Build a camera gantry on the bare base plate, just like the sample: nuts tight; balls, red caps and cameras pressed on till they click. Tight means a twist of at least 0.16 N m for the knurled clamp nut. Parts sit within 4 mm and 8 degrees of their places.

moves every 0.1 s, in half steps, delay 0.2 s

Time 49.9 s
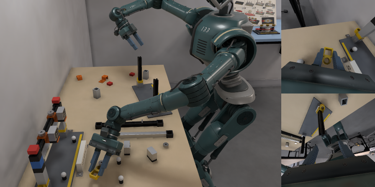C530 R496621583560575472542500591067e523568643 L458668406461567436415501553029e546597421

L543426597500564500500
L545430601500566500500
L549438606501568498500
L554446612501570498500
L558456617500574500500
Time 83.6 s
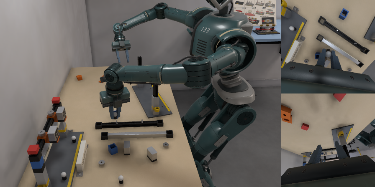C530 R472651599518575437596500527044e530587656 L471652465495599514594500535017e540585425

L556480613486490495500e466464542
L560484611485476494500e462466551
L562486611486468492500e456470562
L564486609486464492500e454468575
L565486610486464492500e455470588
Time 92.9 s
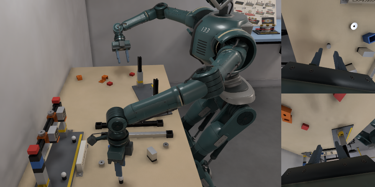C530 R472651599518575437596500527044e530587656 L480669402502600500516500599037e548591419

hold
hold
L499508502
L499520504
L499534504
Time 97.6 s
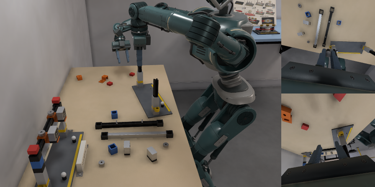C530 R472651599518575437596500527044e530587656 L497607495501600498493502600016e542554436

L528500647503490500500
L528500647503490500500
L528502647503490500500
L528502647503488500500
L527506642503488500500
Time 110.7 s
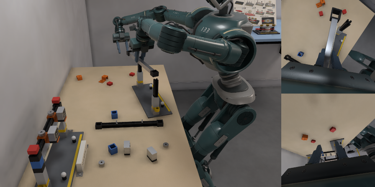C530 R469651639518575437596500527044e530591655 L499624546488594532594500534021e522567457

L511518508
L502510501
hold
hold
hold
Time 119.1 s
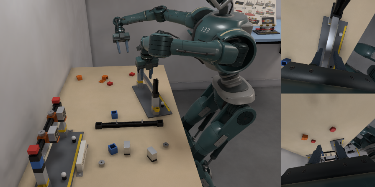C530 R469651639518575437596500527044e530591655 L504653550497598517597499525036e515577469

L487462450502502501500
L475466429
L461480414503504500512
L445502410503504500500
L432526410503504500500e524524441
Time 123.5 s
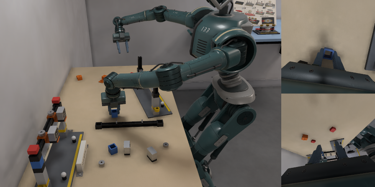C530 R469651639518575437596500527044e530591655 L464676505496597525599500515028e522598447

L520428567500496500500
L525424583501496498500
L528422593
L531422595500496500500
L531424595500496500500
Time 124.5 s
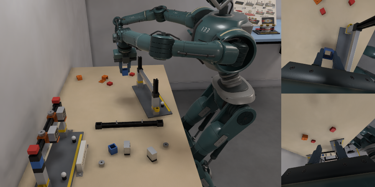C530 R469651639518575437596500527044e530591655 L478636549495597524598500522028e515576469

L547444595502496501500
L556462589500496500500
L558480580
L548498560500498500500
L533508539
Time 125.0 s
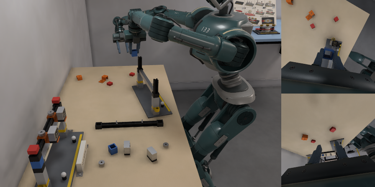C530 R469651639518575437596500527044e530591655 L491623573494597524597500525028e517566488

L517516520503498500500
L507516508
L502510501
hold
hold
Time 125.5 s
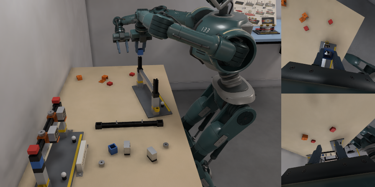C530 R469651639518575437596500527044e530591655 L496626579493597525596500526028e517567492

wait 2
L498502499
L498506499
L499510502497500500500
L499510502
L499510502
L498508499
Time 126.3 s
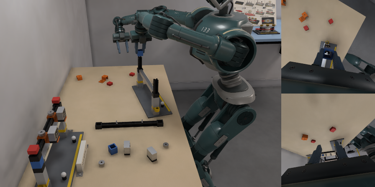C530 R469651639518575437596500527044e530591655 L495628579493597524597500526028e517567493

L498508499
L500510500
L500510500
L500508500
L500508500
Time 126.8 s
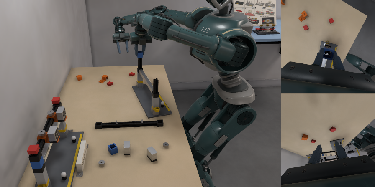C530 R469651639518575437596500527044e530591655 L495631579493597524597500526028e516569493

L500508500
L500506500
hold
hold
hold
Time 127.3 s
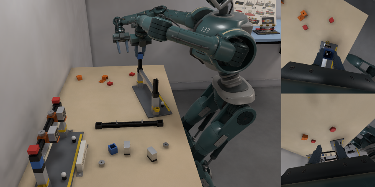C530 R469651639518575437596500527044e530591655 L495632578493597524597500526028e516569493

L500512500
L500528500
L500548500
L502560501
L502556501
L500544500
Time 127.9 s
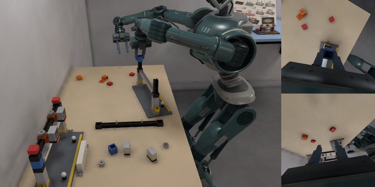C530 R469651639518575437596500527044e530591655 L495640578493597524597500526028e515574494

L500526500
L500514500
hold
L500502500
hold
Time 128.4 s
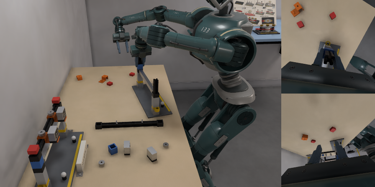C530 R469651639518575437596500527044e530591655 L495648579493597524597500526028e514577494

hold
L500500500499500502516
hold
hold
L500500500
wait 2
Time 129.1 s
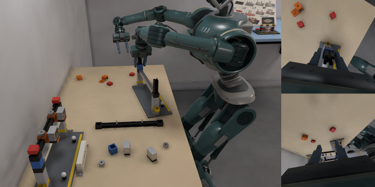C530 R469651639518575437596500527044e530591655 L495648579493597523597501526044e514577495

L501496498
L501486496
L502470491
L504452488
L505440484
L502432477
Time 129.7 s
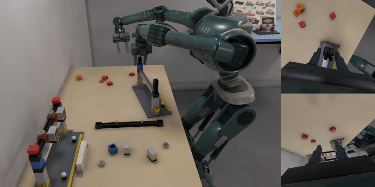C530 R469651639518575436596500527044e530591655 L496642577492597524596501526044e515573492

L499444462498498499500
L494464441498496499500
L486490418497494498503e507484430
L479512395494494498500
L474526381492494497500
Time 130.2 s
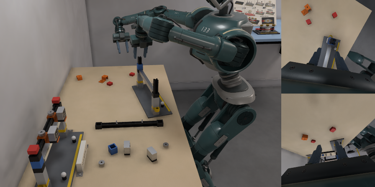C530 R469651639518575436596500527044e530591655 L495630564492597522596501529047e517566479

L473534375492492497500
L473536375492492497500
L474534377492492497500
L473534375492492497500e530514423
L473534375492492497500e534512428
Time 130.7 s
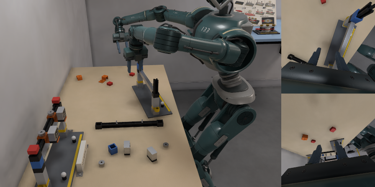C530 R469651639518575436596500527044e530591655 L488639531494599516594500535047e521570455

L473534375494492498500
L473534375492492497500
L471534374492492497500
L473534375492492497500
L473534375492492497500e530520460
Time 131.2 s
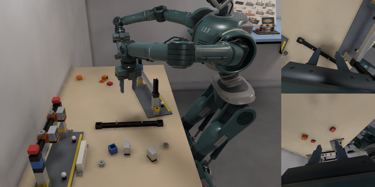C530 R469651639518575436596500527044e530591655 L481648497496599510591500542047e531576437

L473534375494492498500e528516466
L473534375494492498500
L473534375492494497500
L474534381492494497500
L476536391494492498500
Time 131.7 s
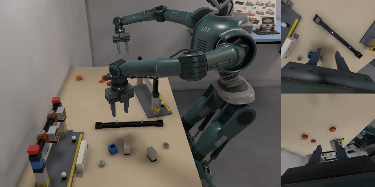C530 R469651639518575436596500527044e530591655 L474656467498600504588500548047e537580428

L481538409494494498500
L485540436496496499500
L491534466
L495526486
L498514496
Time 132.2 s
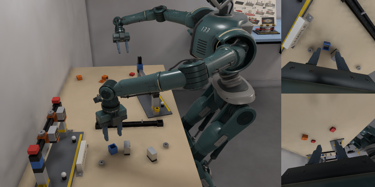C530 R469651639518575437596500527044e530591655 L469667442500600500585500552047e538588427

L500506500
hold
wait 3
L499508502
L499518502500500497500
L498530503
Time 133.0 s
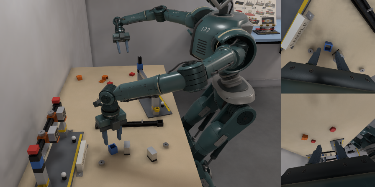C530 R469651639518575437596500527044e530591655 L469669442500600500585501552047e538589427

L498538503
L497538500e487514510
L498534499e490508510
L500524500500500500500e492508507
L500514500e498506503
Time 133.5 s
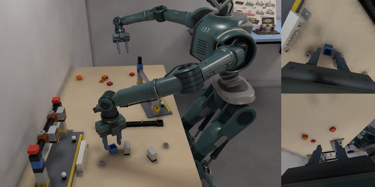C530 R469651639518575437596500527044e530591655 L468678442501600500585499552047e535593430

L500506500e500508500
Le500502500
hold
L500500500500500500460
L502502501500500500460
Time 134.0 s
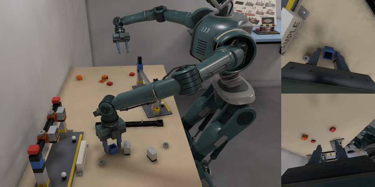C530 R469651639518575437596500527044e530591655 L468681442501600500585499552047e534594430

L500500500500500500460
L500498500500500500464
hold
L500500500
hold
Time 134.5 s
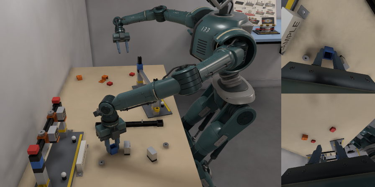C530 R469651639518575437596500527044e530591655 L468681442501600500585499552029e534594430

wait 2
L500492500
L500480503
L502460511
L506444522500502500500
L510428540500504500500
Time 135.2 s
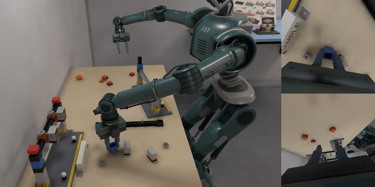C530 R469651639518575437596500527044e530591655 L468676443501600500585499552029e535592429

L516418559500506500500
L525412573501508498500
L534414582501508498500
L543422587501508498500
L552426588501510498500e506458505
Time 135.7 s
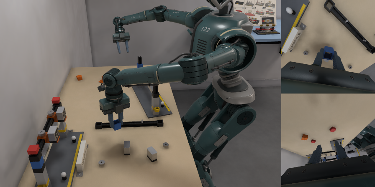C530 R469651639518575436596500527044e530591655 L474655459501600500588500547029e538581427

L559430588501512498500e507454508
L563432589500512500500
L562432591500510500500
L563432589501510498500
L567438587501512498500
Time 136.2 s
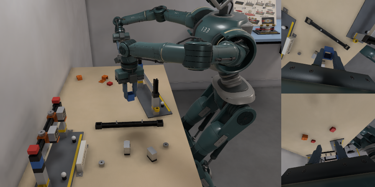C530 R469651639518575437596500527044e530591655 L489635483500600499592500538029e540569429

L573448584501512498500
L577464577500510497500e491464528
L576480569501510498500e493468527
L562500551501508498500
L545514533501504498500
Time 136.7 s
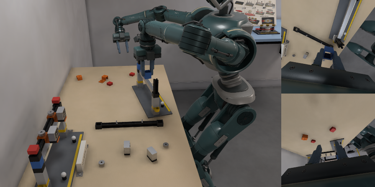C530 R469651639518575437596500527044e530591655 L507624502500600499595500530029e538561435

L524520518501502498500
L508518506
hold
L500504500
hold
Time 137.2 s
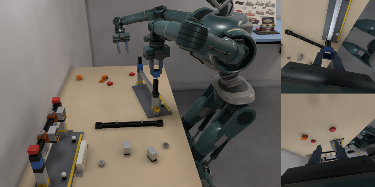C530 R469651639518575437596500527044e530591655 L515627508501600499596499527029e536560438

L500500500
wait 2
L500502500
L500506500
L500508500
L500508500
L500508500
L500510500
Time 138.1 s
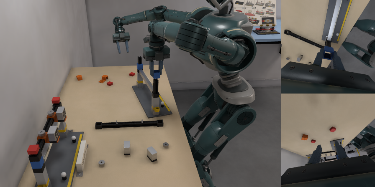C530 R469651639518575437596500527044e530591655 L515628508501600500596499527029e536561438

L500510500
L500508500
L500508500
L500508500
L500508500
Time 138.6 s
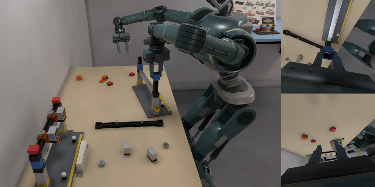C530 R469651639518575437596500527044e530591655 L515631508501600499596499527029e535562438

L500508500
L500508500
hold
hold
hold
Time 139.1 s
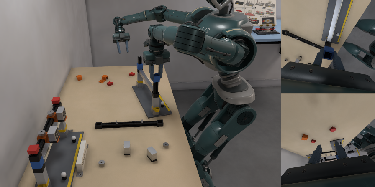C530 R469651639518575437596500527044e530591655 L515633508501600500596499527029e535562438

L500512500
L500528500
L500548500500502500500
L500558500e485520506
L500554500
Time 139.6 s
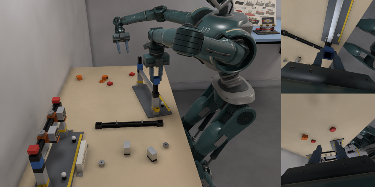C530 R469651639518575437596500527044e530591655 L515639508501600499596499526029e533565439

L500542500
L500528500
L500514500
hold
hold
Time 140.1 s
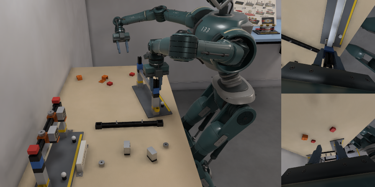C530 R469651639518575437596500527044e530591655 L515649508501600500597499526029e530569440

L500500500500500500515
hold
hold
hold
L500498500
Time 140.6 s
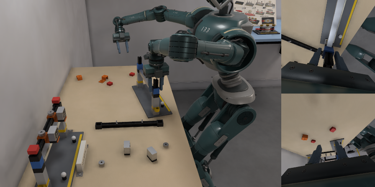C530 R469651639518575437596500527044e530591655 L515649508501600499597499526044e530569440

L500490500
L500478500
L500458500
L497442500500498500500
L485434506502492501500
L469438512504482501500e510472507
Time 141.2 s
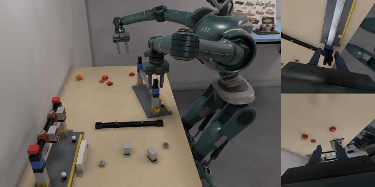C530 R469651639518575437596500527044e530591655 L515642508501600500597499526044e533566439

L445458514508464503500e503480510
L427482511512448507494e497496508
L421512496514436508500e497510498
L423536480514428511500
L429554465514424515500
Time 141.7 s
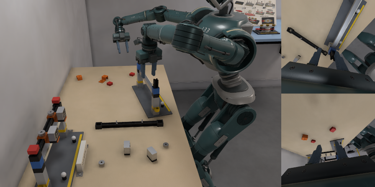C530 R469651639518575437596500527044e530591656 L502631511496600506584500555038e533563440

L436562455511424518500
L449568445509428519500
L462574437507434518500
L478582429504442515500
L491584428502452514500
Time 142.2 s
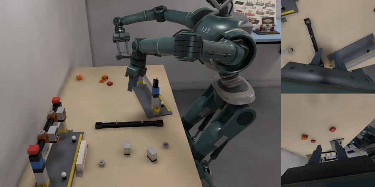C530 R469651639518575436596500527044e530591656 L485647500477597507530500595038e535570434

L496576442500466510500
L495564459501478506500e504544485
L494544478500488503500e500538490
L494524491e497522498
L497510500e496508502
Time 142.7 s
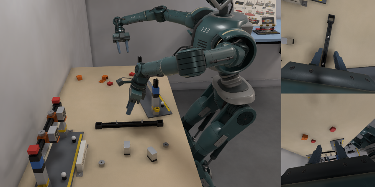C530 R469651639518575437596500527044e530591655 L482666485467594499496500600038e536581429

Le498500503
L500500500
hold
hold
hold
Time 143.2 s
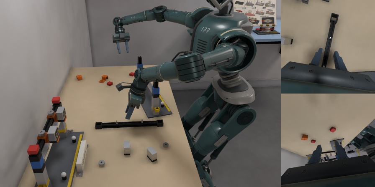C530 R469651639518575437596500527044e530591655 L482668485467594498495500600038e536582430

L497510500
L493522500
L488536499499500502500
L484544498
L483544500
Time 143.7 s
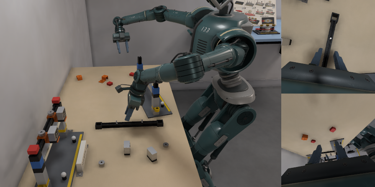C530 R469651639518575437596500527044e530591655 L480673484466594498495500600038e534584431

L486538499
L492526501
L496516499
L496506499
hold
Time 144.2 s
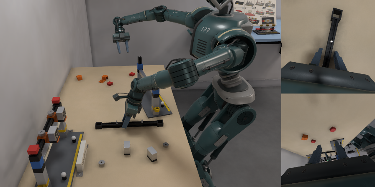C530 R469651639518575437596500527044e530591655 L477682484466594498495501600038e531590433

hold
L502500501500500500462
hold
hold
hold
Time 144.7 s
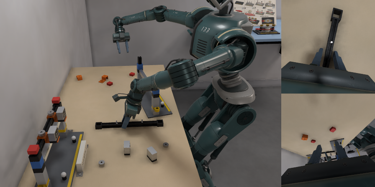C530 R469651639518575437596500527044e530591655 L477682484466594498495501600025e531590433

hold
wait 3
L500492500
L500480500e503484500
Re498502499 L501458506500502500500e504472495
L505438514500508500500e508462496
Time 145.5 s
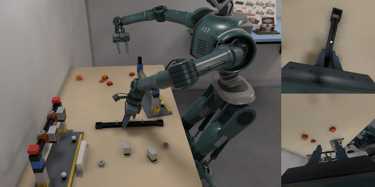C530 R469651639518575437596500527044e530592656 L477680484466594498495501600019e532588433

R500498500500500500500 L508414523500514500500e512450494
L515404534498520499500
L515388544500524500500
L517386547500526500500
L518384550500528500500e514446505
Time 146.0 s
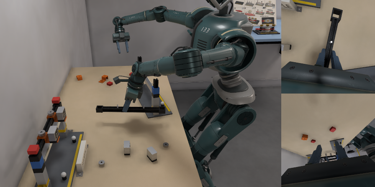C530 R469651639518575436596500527044e530592655 L480657492466594503510501600019e535576432

L520388554500530500500e511448508
L524402562500536500500e504458515
L530420574501544498500e495464524
L535444593500554497500
L542466608500562500500
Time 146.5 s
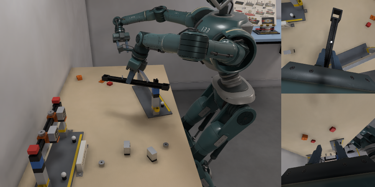C530 R469651639518575437596500527044e530592655 L486630507469594513541501591019e537564435

L546480616500568500500
L550486617500570500500
L548492613500566500500
L544500602501560498500e462506564
L533508577501546498500
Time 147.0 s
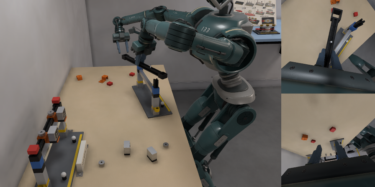C530 R469651639518575437596500527044e530591655 L498624538483594528586501551019e526563450

L523516549502532501500
L512518524502516501500
L504516508
hold
L498502499500500500500
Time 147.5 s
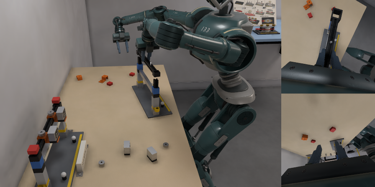C530 R469651639518575437596500527044e530591655 L503628550491594532596500527019e521566459

hold
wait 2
L500500500
L500504500
L500508500
L501508498
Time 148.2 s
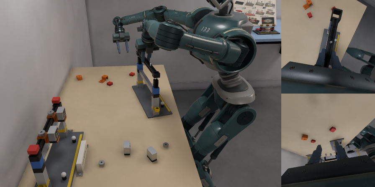C530 R469651639518575437596500527044e530591655 L503628550491594532596500527019e521566459

L501508498
L500508500
L500508500
L500508500
L500506500
